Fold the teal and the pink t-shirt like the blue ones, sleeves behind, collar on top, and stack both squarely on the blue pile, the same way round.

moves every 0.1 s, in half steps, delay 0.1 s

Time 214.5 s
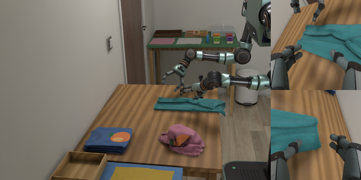C523 R544691698437565458422444530070t500456646i512543647m488543647e660656713 L563691656452561562583554512070t500544646i512457647m488457647e671656611

R511498497508494523500 L470498510496506526500
R511498497507494525500 L472500510496506526500
R513498498509492526500 L472498510496506526500
R513498498509492526500 L476500511496506526500
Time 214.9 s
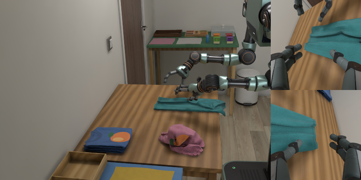C523 R546691698429556457432430522070t500456646i512543647m488543647e666656712 L557691658444553563573569507070t500544646i512457647m488457647e669656612

R512500495508492523500 L476500511496508526500
R512500493508492523500 L478500512496508526500
R512500493508492523500 L478498512496506526500
R512500493507492525500 L481500515496506526500
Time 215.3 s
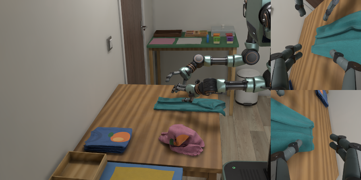C523 R548691697423545456444418514070t500456646i512543647m488543647e672657712 L551691661438544565558581501070t500544646i512457647m488457647e666656613

R511498493507494525500 L483500514496506526500
R512500493508494523500 L485500514496506526500
R511498493506494521500 L488498513497506522500
R508500494506494516500 L493498510497504518500
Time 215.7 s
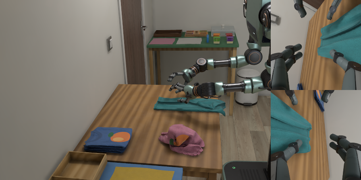C523 R550691695418534454458410508070t500456646i512543647m488543647e676657712 L547691664434535566543590496070t500544646i512457647m488457647e664657614

R507500496505496512500 L495500509498502514500
R505498497502498507500 L498500506500502508500
hold
hold
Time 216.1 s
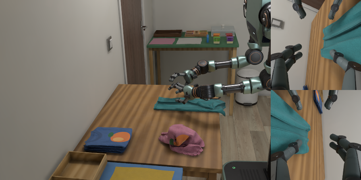C523 R551691695417530453463407506070t500456646i512543647m488543647e677657712 L546691665432531567537593495070t500544646i512457647m488457647e663657615

hold
B495501499
B486502498
B474504497
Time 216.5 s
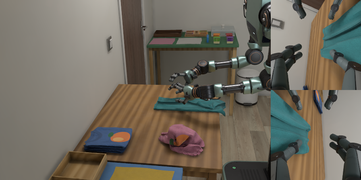C523 R552691695417531454462408506070t500456646i512543647m488543647e679657711 L548692665433531567538593495070t500544646i512457647m488457647e665657614

B464506495
B454508493
B446509492
B440510492
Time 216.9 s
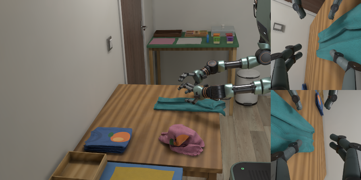C523 R571691691416530455463407506070t500456646i512543647m488543647e697657706 L566691662434531568537593494070t500544646i512457647m488457647e682657609

B435511491
B432512490
B432512490
B433511491
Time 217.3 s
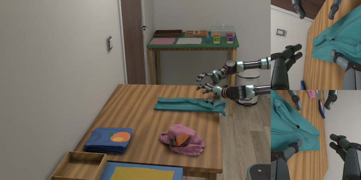C523 R599691686415530457463407508070t500456646i512543647m488543647e725657697 L593691656436531570537593493070t500544646i512457647m488457647e707657600

B434511491
B439510491
B445510492
B452508493
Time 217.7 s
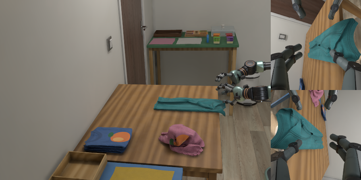C523 R624691680414530460463407509070t500456646i512543647m488543647e751657688 L618691651437531572537593492070t500544646i512457647m488457647e730657592

B462506495
B472504496
B483503498
hold
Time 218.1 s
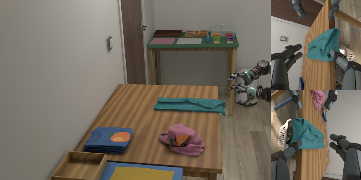C523 R638690677413530461464407509070t500456646i512543647m488543647e764657683 L631691647438530573536593492070t500544646i512457647m488457647e742657587

hold
hold
hold
hold
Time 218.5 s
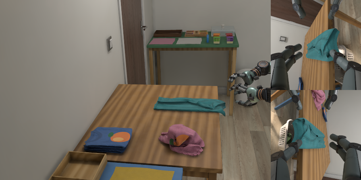C523 R636691677413531461463407509070t500456646i512543647m488543647e763657683 L629691648438531572537593492070t500544646i512457647m488457647e742657587

hold
hold
hold
hold
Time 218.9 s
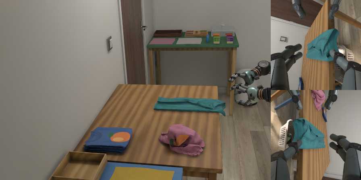C523 R637691677413531461463407509070t500456646i512543647m488543647e764657683 L630691647438531573537593492070t500544646i512457647m488457647e742657587

hold
R502500499
R502506499 L502506501
R502518499 L502518501
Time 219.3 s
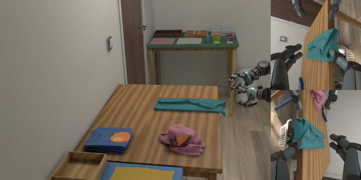C523 R637692677413531461463407509070t500456646i512543647m488543647e764657683 L630692648438531573537593492070t500544646i512457647m488457647e742657587

R501528498 L502528501
R501536498501500502500 L501536502499500502500
R498544499 L501544502
R498548499 L501548502
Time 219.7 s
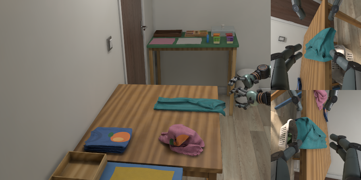C523 R636699676413530461464407509070t500456646i512543647m488543647e762657684 L630699648438530572536593492070t500544646i512457647m488457647e740657587

R498548499 L499548504501500502500
R498550499501500502500 L497548503
R498552501 L498550501
R494550500501502502500 L497548503499500502500
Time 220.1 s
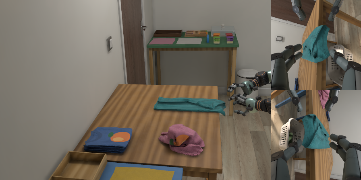C523 R636710676413529461466406508070t500456646i512543647m488543647e757657687 L629710649438529573535593493070t500544646i512457647m488457647e734657587

R491548502 L493550504
R487546500502502501500 L488548505499498502500
R477540506502502501500 L478540504
R469532507502502501500 L469532507498498501500
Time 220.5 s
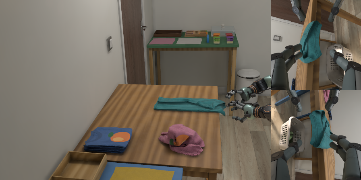C523 R632720677412528462467406508070t500456646i512543647m488543647e747656689 L626720650437528572534594493070t500544646i512457647m488457647e724656588

R459520511502502501500 L460518509498498501500
R455510510502502501500 L457510512
R457500510 L455502511500498500500
R462498509501502498500 L459498511
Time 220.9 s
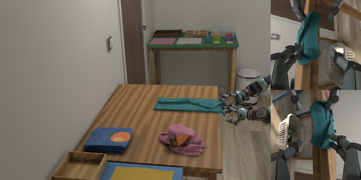C523 R623723679411528464467406508070t500456646i512543647m488543647e733652693 L617723652435528571533594493070t500544646i512457647m488457647e710652591

R468498509 L470496508
R475496505 L477494506
R489496503 L489496503
hold
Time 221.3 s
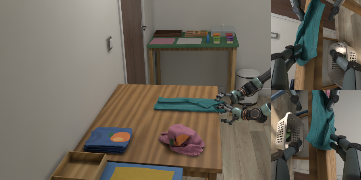C523 R618723680411529464467406508070t500456646i512543647m488543647e725648695 L612723653435528571533594493070t500544646i512457647m488457647e702648593

hold
hold
hold
hold
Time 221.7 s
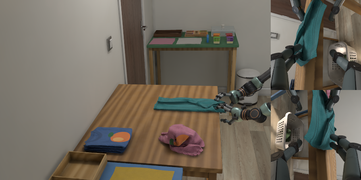C523 R618723680411529464467406508070t500456646i512543647m488543647e724648695 L612723653435528571533594493070t500544646i512457647m488457647e700647593

R502494501
hold
R504496499
hold
hold
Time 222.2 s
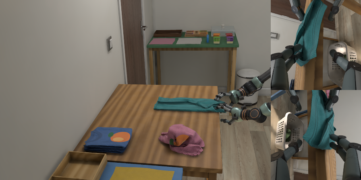C523 R618722680411529464467406508070t500456646i512543647m488543647e725648695 L612723653435528571533594493070t500544646i512457647m488457647e700647593

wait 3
Rt500501500i500499500m500499500 L502496499t500499500i500501500
R502494499t500505500i500495500m500495500 L502494499t500495500i500505500m500505500
R504492499 L502492499
R504492499t500505500i500495500m500495500 L502492499t500495500i500505500
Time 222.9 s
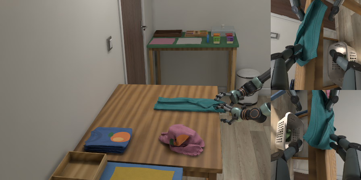C523 R618722680411529464466406508065t500459646i512541647m488541647e727649694 L612722653435529571533594493066t500542646i512459647m488459647e701648593

R504492499t500505500i500495500m500495500 L504492499t500495500i500505500m500505500
R504492499t500505500i500495500m500495500 L504492499t500495500i500505500m500505500
R504492499t500505500i500495500m500495500 L504492499t500495500i500505500m500505500
R502490499t500505500i500495500m500495500 L502490499t500495500i500505500m500505500
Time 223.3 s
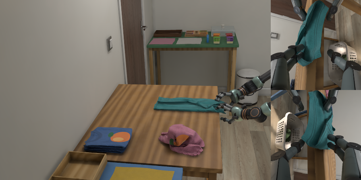C523 R618721680411529464466406508054t500464646i512535647m488536647e729650694 L612721653435529571533594493054t500536646i512465647m488464647e704649592

R504492499t500505500i500495500m500495500 L504492499t500495500i500505500m500505500
R504492499t500505500i500495500m500494500 L502492499t500495500i500505500m500506500
R504494499t500505500i500494500m500494500 L502492499t500495500i500506500m500506500
R504492499t500506500i500494500m500494500 L505492497t500495500i500506500m500506500
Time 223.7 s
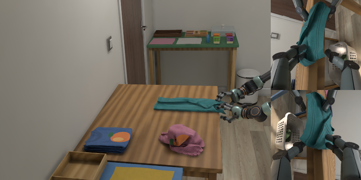C523 R619720680411529464467406508043t500470646i512530647m488530647e731651693 L612720653435528571533594493043t500531646i512470647m488470647e706650592

R504492499t500506500i500494500m500494500 L505492497t500494500i500506500m500506500
R504492499t500506500i500494500m500494500 L504492499t500494500i500506500m500506500
R505494497t500506500i500494500m500494500 L502492499t500494500i500506500m500506500
R505492497t500506500i500494500m500493500 L504494499t500494500i500506500m500506500
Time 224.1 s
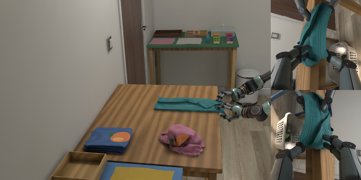C523 R619719680411529464466406508030t500477646i512523647m488525647e733652693 L613719653435529571533594493030t500524646i512477647m488476647e708651592

R504492499t500506500i500494500m500493499 L504494499t500494500i500506500m500507500
R504494499t500506500i500494500m500493499 L504494499t500494500i500506500m500507499
R506494500t500506500i500494500m500493499 L505494497t500495500i500506500m500508499
R507494498t500506500i500494500m500493500 L505494497t500495500i500506500m500508499
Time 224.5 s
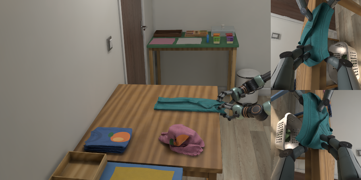C523 R620718680411529464467406508017t500484646i512516647m488519647e735652692 L613718653435528571533594493017t500517646i512484647m488480648e710652591

R507494498t500506500i500494500 L504494499t500495500i500506500m500508499
R504494499t500506500i500494500m500493499 L504494499t500495500i500506500m500508499
R504494499t500506500i500494500m500491499 L506494500t500495500i500506500m500508499
R504494499t500506500i500493500 L507494498t500495500i500506500m500508499
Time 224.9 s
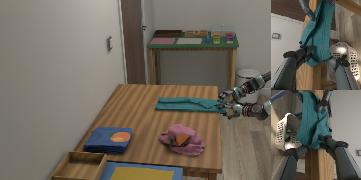C523 R620717680411529464467406508005t500491646i512510647m488515648e736653692 L613717652435528571533594493006t500511646i512490647m488485648e712652591

R507494498t500506500i500492499m500492499 Lt500495500i500506500m500509499
Rt500507499i500491498m500496498 L504494499t500494500i500506500m500509499
R504496499t500508496i500491496m500491496 Lt500494499i500506499m500504498
Rt500518491i500484493m500484494 L504496499t500494497i500507497m500508496
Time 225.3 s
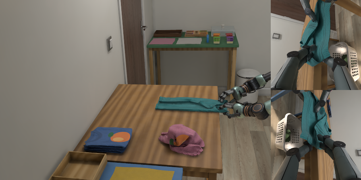C523 R621716679411529464467406508001t500493648i512509649m488513648e738654691 L614716652435528571533594493000t500507647i512494648m488488649e714653591

Rt500525485i500477488m500478490 L502498499t500485492i500514493m500516493
Rt500527484i500475488m500477490 Lt500477486i500520489m500522490
Lt500475485i500522488m500523489
Lm500521490
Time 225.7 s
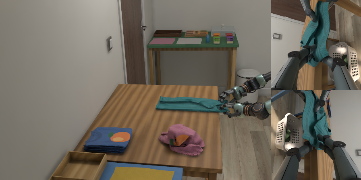C523 R621716680411529464467406508000t500493647i512509649m488510647e738654691 L615716652435528571533594493000t500505645i512496648m488492647e714653591

hold
hold
hold
R502492499499498498500 L500494500499500496500
R501484498498498493500 L502488501498502491500
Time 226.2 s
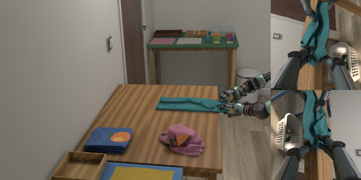C523 R621716679411529464466406508000t500493647i512509649m488510648e739654691 L615715652436529571534594492000t500504645i512496648m488492647e715653591

R501476498495496488500 L502478501498502487500
R500470500494496484500 L502470499498502485500
R499466502493498481500 L501464498498504480500
R499462502494498479500 L501462498496504478500
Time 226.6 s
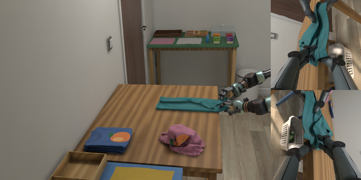C523 R621710680416537461456411510000t500493647i512509649m488510647e742655690 L615711652441537572544589490000t500504645i512496648m488494646e718654590

R498462499494498479500 L499462498496502478500
R496460501494498479500m500479490 L498462499496500478500
R496462501492498479500 L496462501496500478500
R495462503492498477500 L496462501496502478500t500478487
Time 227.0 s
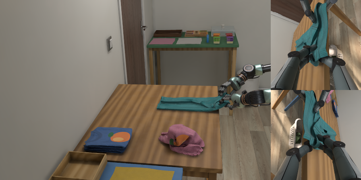C523 R621704680422546458445418513000t500494647i512508649m488508647e742655690 L614704652447547571556582487000t500504645i512496648m488494646e719655590

R496462501494500477500 L496462501496502478500
R496462501494500477500 L494462500494500477500
R496462501494500479500 L493462502494500477500
R495462503494498479500 L493462502494500477500
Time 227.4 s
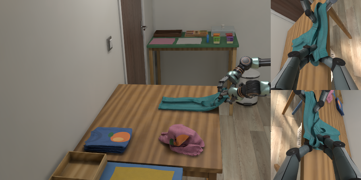C523 R619696680431558456431430516000t500494647i512508649m488508647e737653691 L613696652457558569569570484000t500504645i512496648m488494646e715653592

R495466503496500478500 L495464503496500478500
R493464502496500478500 L495464503494500477500
R494464500496500478500 L493464502494500477500
R493466502496500478500 L491466502494500479500
